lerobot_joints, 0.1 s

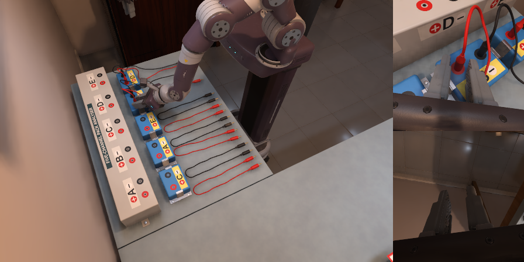R joints 41 49 0 97 0 34 -62, 394 -480 126, 0 0 -100, -36 93 0, 25. L joints -9 30 72 60 -43 -41 -165, 533 11 64, 60 -55 -58, -67 -74 0, 25. Torso joints 790. Base. Camera 613 705 870, -24 -49 -84, -90 44 0
{"right_j1.pos": 41.2, "right_j2.pos": 48.5, "right_j3.pos": 0.3, "right_j4.pos": 97.4, "right_j5.pos": 0.4, "right_j6.pos": 33.8, "right_j7.pos": -62.5, "right_grip.pos": 26, "left_j1.pos": -9.0, "left_j2.pos": 30.2, "left_j3.pos": 72.5, "left_j4.pos": 59.8, "left_j5.pos": -43.4, "left_j6.pos": -40.8, "left_j7.pos": -165.3, "left_grip.pos": 27, "t1.pos": 790.0, "forward.pos": 0.0, "left.pos": 0.0, "turn_left.pos": 0.0}

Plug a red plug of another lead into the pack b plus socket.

{"right_j1.pos": 38.0, "right_j2.pos": 43.5, "right_j3.pos": 3.2, "right_j4.pos": 105.1, "right_j5.pos": 1.0, "right_j6.pos": 28.5, "right_j7.pos": -75.6, "right_grip.pos": 26, "left_j1.pos": -9.2, "left_j2.pos": 30.0, "left_j3.pos": 72.6, "left_j4.pos": 59.9, "left_j5.pos": -43.1, "left_j6.pos": -40.5, "left_j7.pos": -165.5, "left_grip.pos": 27, "t1.pos": 790.4, "forward.pos": 0.0, "left.pos": 0.0, "turn_left.pos": 0.0}
